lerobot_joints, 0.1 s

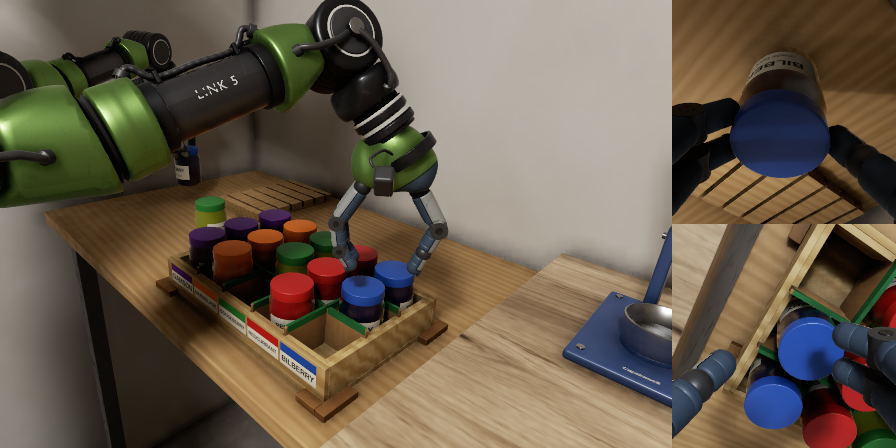R joints 10 -17 126 -27 -80 -138, 379 -321 149, -1 1 -100, -58 81 1, 56, tips 0 -37 145, 12 36 146, -12 36 146. L joints 23 1 103 -3 -63 -161, 520 388 121, 11 -13 -99, 78 62 0, 47, tips 0 31 145, 12 -33 147, -12 -32 147. Torso joints 785. Base. Camera -4 -600 380, 68 63 -38, 70 -72 5
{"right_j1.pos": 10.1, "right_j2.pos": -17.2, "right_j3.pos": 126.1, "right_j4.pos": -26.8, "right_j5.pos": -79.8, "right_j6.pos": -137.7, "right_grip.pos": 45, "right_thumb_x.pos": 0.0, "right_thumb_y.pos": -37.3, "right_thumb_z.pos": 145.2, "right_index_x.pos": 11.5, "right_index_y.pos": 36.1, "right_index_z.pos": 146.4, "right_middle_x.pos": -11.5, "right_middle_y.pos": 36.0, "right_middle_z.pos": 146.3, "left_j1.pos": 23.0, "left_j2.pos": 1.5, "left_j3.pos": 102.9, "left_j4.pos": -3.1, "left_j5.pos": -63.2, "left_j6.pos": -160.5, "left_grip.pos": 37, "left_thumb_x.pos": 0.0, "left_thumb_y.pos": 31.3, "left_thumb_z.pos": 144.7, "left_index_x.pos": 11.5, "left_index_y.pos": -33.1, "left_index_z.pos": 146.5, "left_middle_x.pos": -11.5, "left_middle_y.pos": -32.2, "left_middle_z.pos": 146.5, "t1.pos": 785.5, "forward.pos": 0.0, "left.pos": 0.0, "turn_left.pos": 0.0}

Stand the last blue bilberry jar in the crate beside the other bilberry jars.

{"right_j1.pos": 24.1, "right_j2.pos": -14.9, "right_j3.pos": 123.6, "right_j4.pos": -19.7, "right_j5.pos": -73.9, "right_j6.pos": -150.1, "right_grip.pos": 45, "right_thumb_x.pos": 0.0, "right_thumb_y.pos": -37.4, "right_thumb_z.pos": 145.2, "right_index_x.pos": 11.5, "right_index_y.pos": 36.6, "right_index_z.pos": 146.4, "right_middle_x.pos": -11.5, "right_middle_y.pos": 36.4, "right_middle_z.pos": 146.3, "left_j1.pos": 17.2, "left_j2.pos": -2.2, "left_j3.pos": 113.0, "left_j4.pos": -3.4, "left_j5.pos": -69.7, "left_j6.pos": -159.5, "left_grip.pos": 25, "left_thumb_x.pos": 0.0, "left_thumb_y.pos": 2.9, "left_thumb_z.pos": 134.7, "left_index_x.pos": 11.5, "left_index_y.pos": -8.2, "left_index_z.pos": 139.5, "left_middle_x.pos": -11.5, "left_middle_y.pos": -8.3, "left_middle_z.pos": 140.0, "t1.pos": 785.6, "forward.pos": 0.0, "left.pos": 0.1, "turn_left.pos": 0.0}
